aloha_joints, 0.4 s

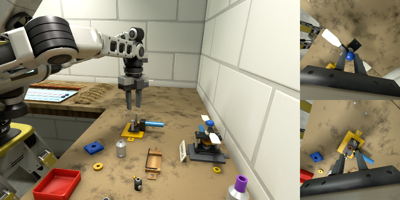R joints 112 -8 -108 63 -60 82 -67, 459 91 965, -1 0 -100, 74 67 0, 32. L joints 109 64 -89 94 100 -107 -31, 434 350 1030, 0 0 -100, 90 44 0, 23. Torso joints 346. Base. Camera 553 -536 1210, -5 94 -33, 100 6 3
[1.903, 1.111, -1.551, 1.645, 1.751, -1.872, -0.547, 0.21, 1.954, -0.141, -1.893, 1.094, -1.053, 1.437, -1.174, 0.29, 0.346, 0.000, 0.000, 0.000]

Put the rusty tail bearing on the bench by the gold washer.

[1.905, 1.110, -1.551, 1.645, 1.752, -1.875, -0.545, 0.00, 1.947, -0.137, -1.897, 1.103, -1.060, 1.425, -1.172, 0.29, 0.346, 0.000, 0.000, 0.000]
